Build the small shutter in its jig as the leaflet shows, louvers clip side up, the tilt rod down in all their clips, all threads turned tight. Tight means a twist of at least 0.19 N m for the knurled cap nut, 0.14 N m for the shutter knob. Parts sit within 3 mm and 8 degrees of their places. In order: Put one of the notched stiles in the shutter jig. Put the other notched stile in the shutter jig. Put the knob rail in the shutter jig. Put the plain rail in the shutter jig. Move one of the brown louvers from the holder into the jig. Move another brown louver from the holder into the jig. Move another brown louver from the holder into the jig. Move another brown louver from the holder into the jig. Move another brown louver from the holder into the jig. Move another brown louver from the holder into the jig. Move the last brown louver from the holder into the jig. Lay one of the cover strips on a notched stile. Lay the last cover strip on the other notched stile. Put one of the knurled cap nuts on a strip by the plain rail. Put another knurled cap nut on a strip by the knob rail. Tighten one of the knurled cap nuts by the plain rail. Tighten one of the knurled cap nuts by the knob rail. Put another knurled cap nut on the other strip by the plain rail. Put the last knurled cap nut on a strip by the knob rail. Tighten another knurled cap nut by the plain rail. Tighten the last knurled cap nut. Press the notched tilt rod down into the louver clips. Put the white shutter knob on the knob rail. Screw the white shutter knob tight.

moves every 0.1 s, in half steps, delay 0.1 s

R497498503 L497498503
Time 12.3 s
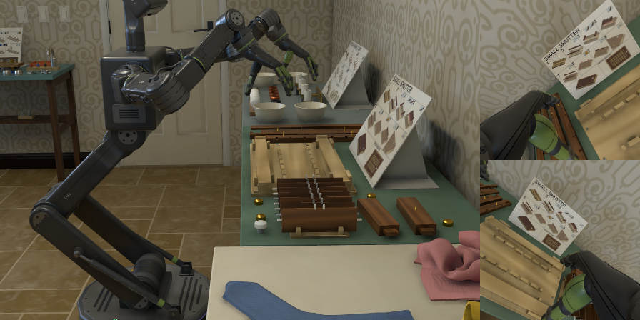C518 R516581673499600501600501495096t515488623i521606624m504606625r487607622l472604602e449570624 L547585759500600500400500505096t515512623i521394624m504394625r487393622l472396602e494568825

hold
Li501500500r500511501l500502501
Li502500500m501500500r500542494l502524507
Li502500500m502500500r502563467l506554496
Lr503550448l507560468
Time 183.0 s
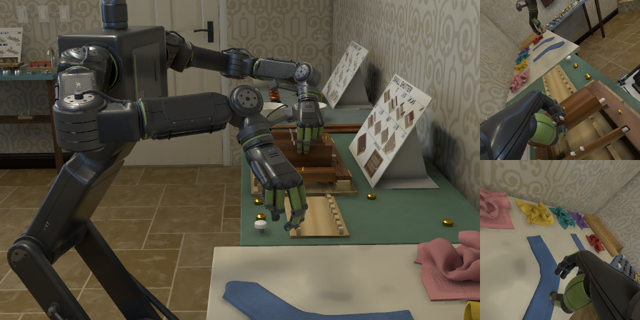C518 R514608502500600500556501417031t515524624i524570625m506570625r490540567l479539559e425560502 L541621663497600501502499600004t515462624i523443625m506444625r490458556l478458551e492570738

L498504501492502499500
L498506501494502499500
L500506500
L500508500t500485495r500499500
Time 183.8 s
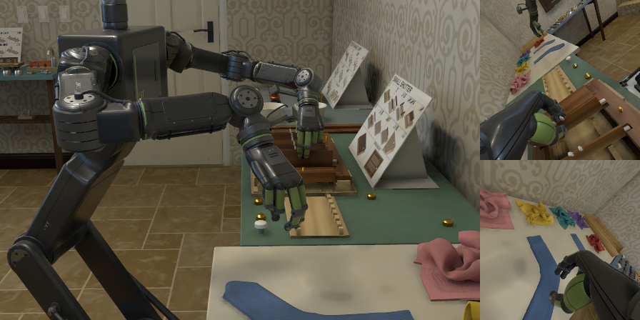C518 R514608502500600500556501417031t515524624i524570625m506570625r490540567l479539559e425560502 L542624663497600497503503600004t514462624i523443625m506444625r490457556l478458550e492572738

L498506501
L497506500
L496504501
L496504501
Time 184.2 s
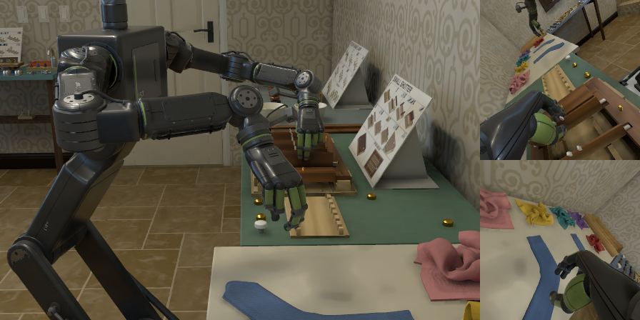C518 R514608502500600500556501417031t515524624i524570625m506570625r490540567l479539559e425560503 L541625663497600497503503600004t514462624i523443625m506443625r490457556l478458550e492573738

L496506501
L498504501
L503502500
L502504499
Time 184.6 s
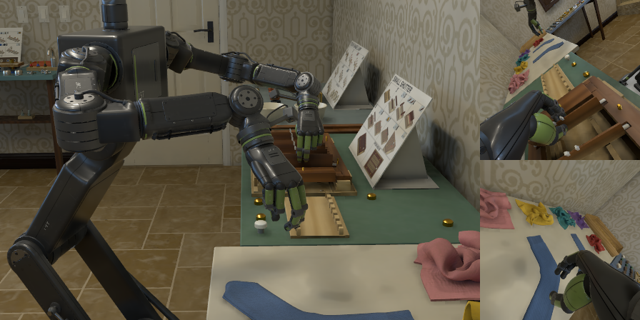C518 R514608502500600500556501417031t515524624i524570625m506570625r490540567l479539559e425560502 L542627663497600497503503600004t514462624i523443625m506443625r490457556l478458550e491573738

L498508501
L496510501501500494500
L493510501499500493500
L494510502
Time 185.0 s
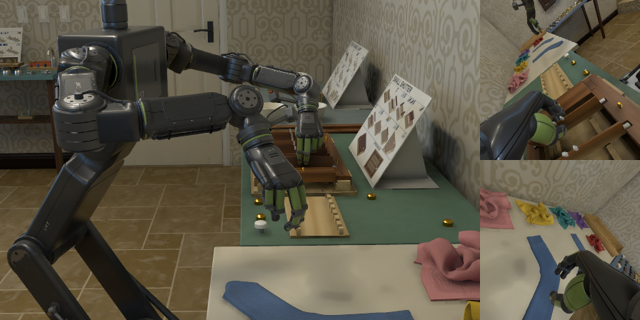C518 R514608502500600501556501417031t515524624i524570625m506570625r490540567l479539559e425560502 L541629663499600497504503600004t514462624i523443625m506444625r490457556l478458550e491574738

L498508501
hold
L497500500
hold
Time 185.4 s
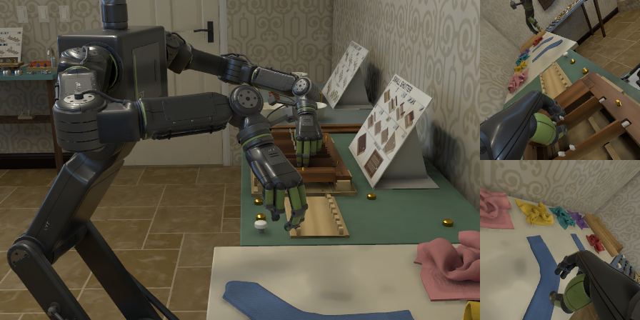C518 R514608502500600500556501417031t515524624i524570625m506570625r490540567l479539559e425560503 L541631663500600497503503600004t514462624i523443625m506444625r490457556l478458550e490574739

hold
Lt500493498i499504499m500504499
Lt501500500i500501500m500501500
Lt500502500i500498500m500498500
L498500501t500504500i500496500m500496500
Li500495500m500495500
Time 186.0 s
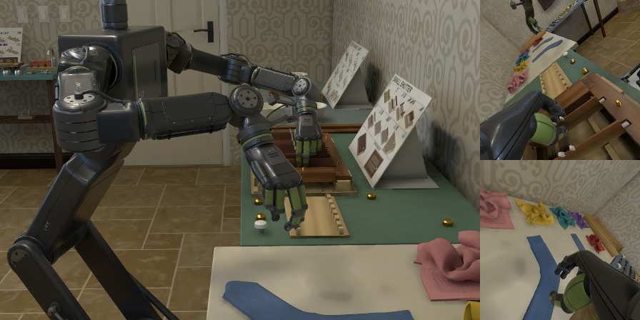C518 R514608502500600501556501417031t515524624i524570625m506570625r490540567l479539559e425560503 L541631663500600497504503600009t514465624i523441625m506441625r490457556l478458550e490574739

Lt500503500i500497500m500497500
Lm500498500r500500503l500501501
Li500499500r500502506l501502505
L498490501t501501500r500501504l501503505
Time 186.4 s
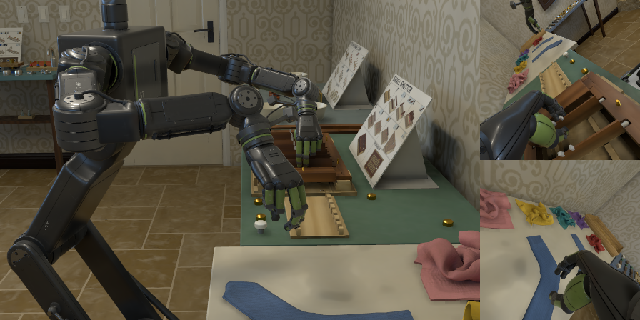C518 R514608502500600500556501417031t515524624i524570625m506570625r490540567l479539559e425560502 L541631663500600497504503600015t514468624i523438625m506438625r490458559l478459552e490574738

L498478501r500502505l501501506
L498460501502500499500r500501504
L498440501r500502503
L498430501r500500502l500500502e507470505
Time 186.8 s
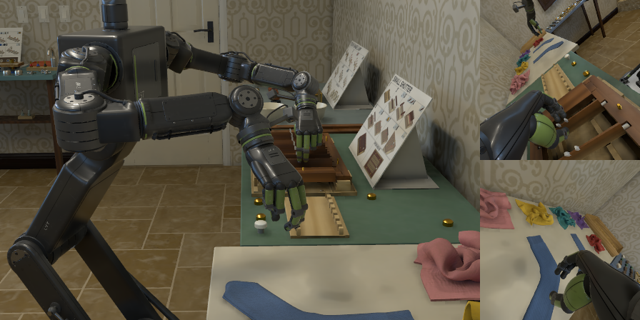C518 R514608502500600500556501417031t515524624i524570625m506570625r490540567l479539559e425560502 L541623663501600497504503600016t515469624i523438625m506438625r490460564l479460558e490572739

L497428500r500500502
L497442500503500500500
L499462498506500501500
L500480500506500501500
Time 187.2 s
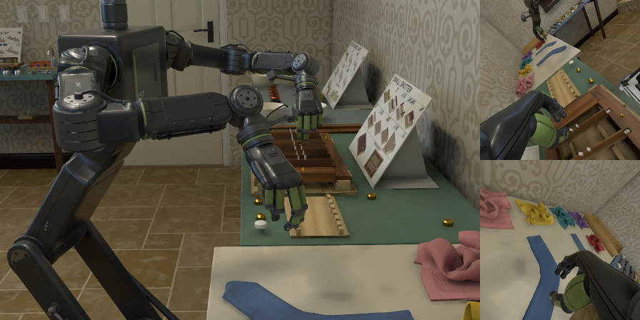C518 R514608502500600500556501417031t515524624i524570625m506570625r490540567l479539559e425560502 L541611663500600499503501600016t515469624i523438625m506438625r490460566l479461560e492567740

L498492501
L498498501502500499500
hold
hold
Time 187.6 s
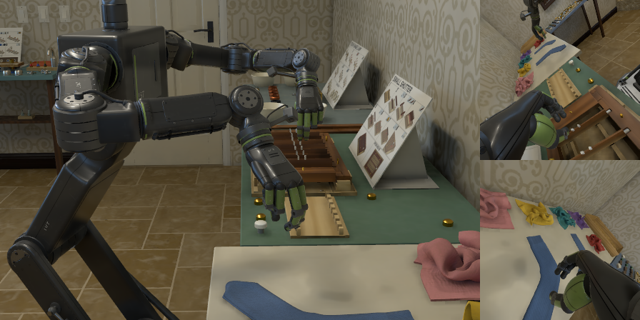C518 R514608502500600501556501417031t515524624i524570625m506570625r490540567l479539559e425560502 L541610663501600501503499600016t515469624i523438625m506438625r490460566l479461560e492566739

B500502501
B501508503
B503518507
B505527511
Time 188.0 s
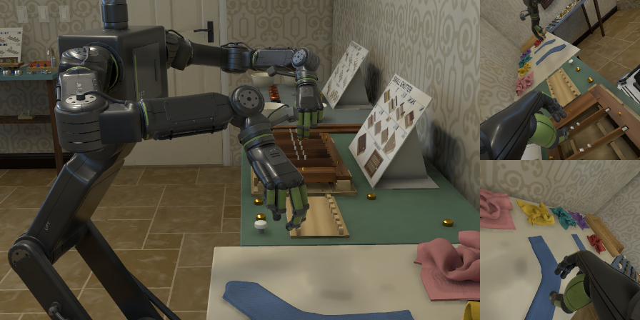C518 R516608506500600501557501418031t515524624i524570625m506570625r490540567l479539559e428560506 L542610667501600502503498600016t515469624i523438625m506438625r490460566l479461560e493566744

B506536514
B507544517
L498498504 B509550519
B509555522
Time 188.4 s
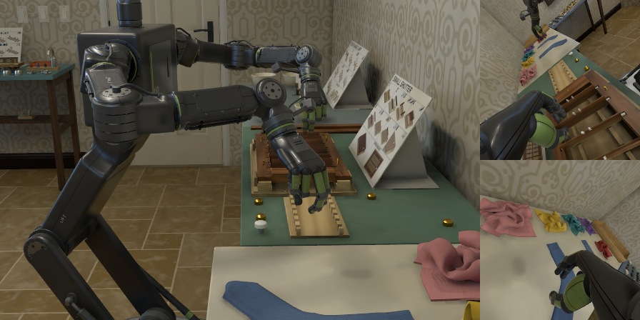C518 R529608526500600501560501420031t515524624i524570625m506570625r490540567l479539559e438560519 L548610688501600501498499600016t515469624i523438625m506438625r490460566l479461560e494566758

B509559523
B510562524
B510564525
B510563526
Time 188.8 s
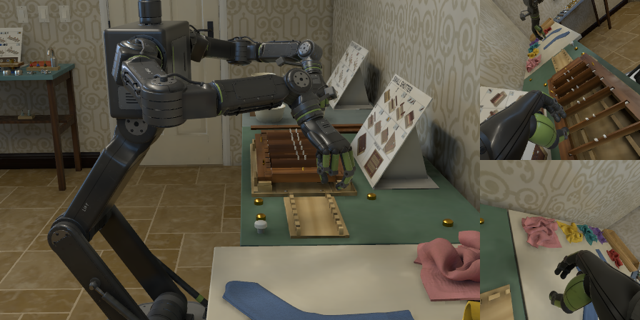C518 R547608558500600501566501425031t515524624i524570625m506570625r490540567l479539559e456560544 L554610721501600501491499600016t515469624i523438625m506438625r490460566l479461560e497566787

B510562525
B509559523
B508554521
B508549519
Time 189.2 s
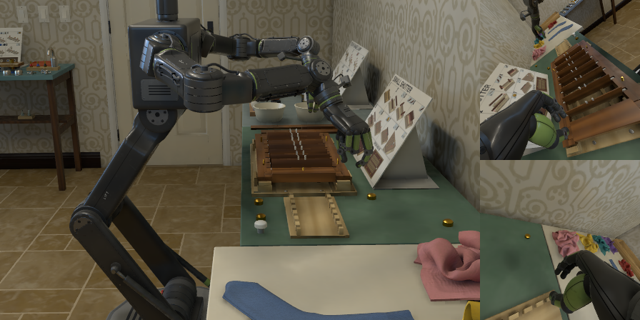C518 R565608598500600500572500430031t515524624i524570625m506570625r490540567l479539559e478560579 L559610761500600501483499599016t515469624i523438625m506438625r490460566l479461560e496566825

B507542516
B506534514
B505526511
B503517507
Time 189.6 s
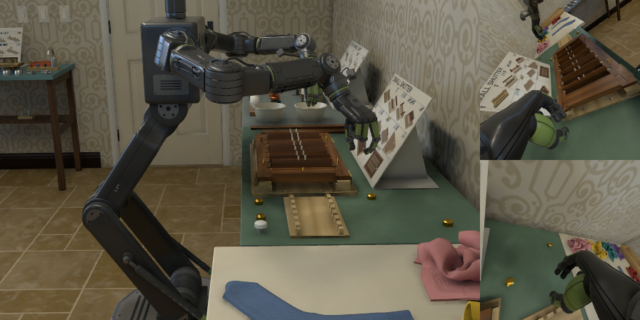C518 R574607619500600500575500434031t515524624i524570625m506570625r490540567l479539559e487560597 L560610782500600501479499598016t515469624i523438625m506438625r490460566l479461560e494566843

B501508503
hold
hold
hold
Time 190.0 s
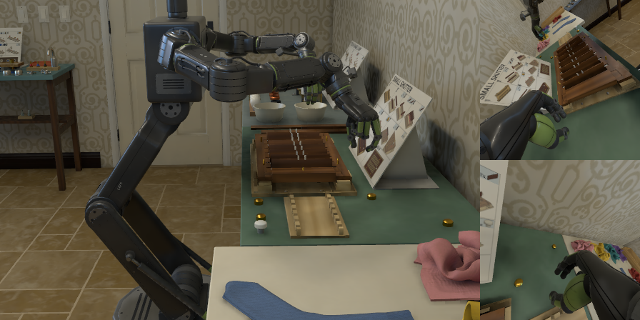C518 R574608621500600500575500434031t515524624i524570625m506570625r490540567l479539559e488560599 L560610784501600501478499598016t515469624i523438625m506438625r490460566l479461560e494566845

hold
hold
hold
hold
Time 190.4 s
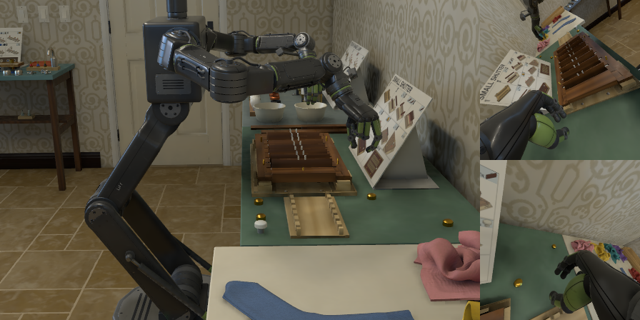C518 R575608621500600500575501434031t515524624i524570625m506570625r490540567l479539559e488560599 L560610784500600501478499598016t515469624i523438625m506438625r490460566l479461560e494566845

hold
R490498490500506500500 L498498504500492500500t500504500i500496500m500496500
R479498481500514500500 L499498511500482500500t500515500i500486500m500485500
R467498465500522500500 L498498520500470500500
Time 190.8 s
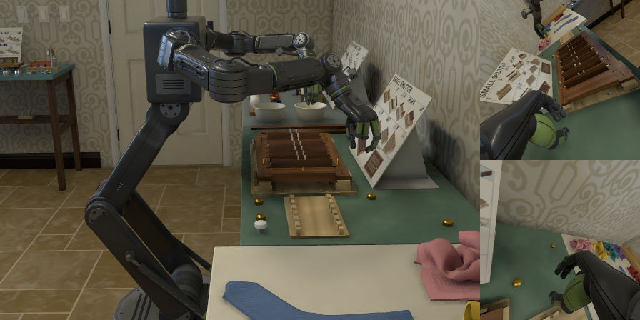C518 R573608620500600500573501432031t515524624i524570625m506570625r490540567l479539559e488560599 L560610784500600501474499596021t515471624i523435625m506435625r490460566l479461560e493566846

R455498454500530500500 L497498525500458500500m500491500
R451498449500534500500 L498498530499448498500t500503500
R455500454500530500500 L501498533499442498500
R467502465500522500500 L500498536500440500500
